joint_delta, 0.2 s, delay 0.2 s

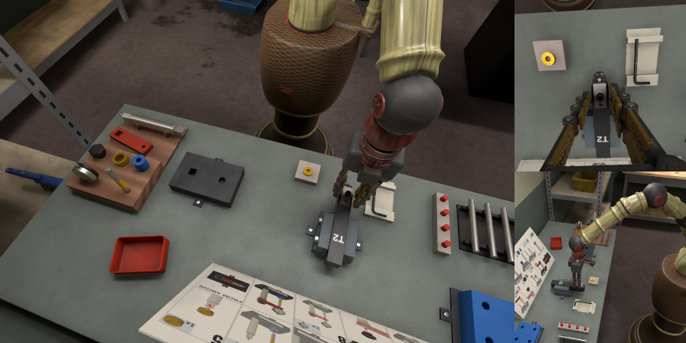R joints -29 34 15 80 0 51 20, 620 330 87, -1 0 -100, -15 99 0, 35. Torso joints 226. Base. Camera 952 273 630, -45 -25 -86, -46 89 -1

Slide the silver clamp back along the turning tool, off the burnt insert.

R499498502502499493502500 B500500500
